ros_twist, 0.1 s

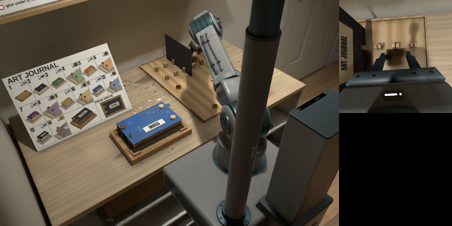R 753 -353 48, 52 3 -85, 4 -100 -1, 59. Base. Camera -355 492 863, 64 -39 -66, -55 -83 -5

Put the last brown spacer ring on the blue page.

twist: {linear: {x: 0.005, y: 0.071, z: 0.008}, angular: {x: -0.01, y: 0.09, z: 0.18}}
gripper: {position: 0.034}
cmd_vel: {linear: {x: 0.000, y: 0.000}, angular: {z: 0.00}}
